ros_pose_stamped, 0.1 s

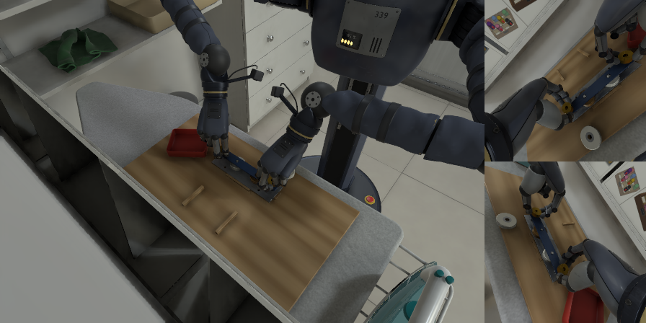R 444 -218 935, -1 -1 -100, 89 45 -1, 18, tips 16 31 124, 24 63 125, 6 64 124, -9 41 58, -21 40 52. L 472 -56 935, 0 0 -100, -94 33 0, 18, tips 15 -30 124, 24 -63 125, 6 -64 125, -10 -41 57, -21 -40 52. Base. Camera 859 129 1536, -52 -36 -78, -52 85 -5
right_pose: {position: {x: 0.4437, y: -0.2178, z: 0.9346}, orientation: {x: -0.525, y: -0.851, z: 0.006, w: 0.002}}
right_gripper: {position: 0.0180}
right_thumb: {thumb_x: 0.0165, thumb_y: 0.0307, thumb_z: 0.1236}
right_index: {index_x: 0.0236, index_y: 0.0633, index_z: 0.1245}
right_middle: {middle_x: 0.0062, middle_y: 0.0643, middle_z: 0.1242}
right_ring: {ring_x: -0.0095, ring_y: 0.0409, ring_z: 0.0575}
right_little: {little_x: -0.0213, little_y: 0.0404, little_z: 0.0519}
left_pose: {position: {x: 0.4719, y: -0.0563, z: 0.9347}, orientation: {x: 0.578, y: -0.816, z: 0.001, w: 0.001}}
left_gripper: {position: 0.0184}
left_thumb: {thumb_x: 0.0148, thumb_y: -0.0300, thumb_z: 0.1239}
left_index: {index_x: 0.0242, index_y: -0.0629, index_z: 0.1250}
left_middle: {middle_x: 0.0058, middle_y: -0.0639, middle_z: 0.1248}
left_ring: {ring_x: -0.0095, ring_y: -0.0410, ring_z: 0.0573}
left_little: {little_x: -0.0212, little_y: -0.0404, little_z: 0.0520}
base: {forward: 0.0000, left: 0.0000, turn_left: 0.000}

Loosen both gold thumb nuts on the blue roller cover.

right_pose: {position: {x: 0.4442, y: -0.2186, z: 0.9352}, orientation: {x: -0.407, y: -0.913, z: 0.003, w: 0.004}}
right_gripper: {position: 0.0034}
right_thumb: {thumb_x: 0.0154, thumb_y: 0.0403, thumb_z: 0.1207}
right_index: {index_x: 0.0227, index_y: 0.0578, index_z: 0.1230}
right_middle: {middle_x: 0.0062, middle_y: 0.0596, middle_z: 0.1225}
right_ring: {ring_x: -0.0105, ring_y: 0.0417, ring_z: 0.0567}
right_little: {little_x: -0.0211, little_y: 0.0408, little_z: 0.0514}
left_pose: {position: {x: 0.4723, y: -0.0566, z: 0.9353}, orientation: {x: 0.681, y: -0.732, z: 0.001, w: 0.001}}
left_gripper: {position: 0.0035}
left_thumb: {thumb_x: 0.0164, thumb_y: -0.0406, thumb_z: 0.1213}
left_index: {index_x: 0.0232, index_y: -0.0584, index_z: 0.1240}
left_middle: {middle_x: 0.0058, middle_y: -0.0580, middle_z: 0.1228}
left_ring: {ring_x: -0.0101, ring_y: -0.0415, ring_z: 0.0568}
left_little: {little_x: -0.0210, little_y: -0.0408, little_z: 0.0517}
base: {forward: 0.0001, left: 0.0000, turn_left: 0.000}
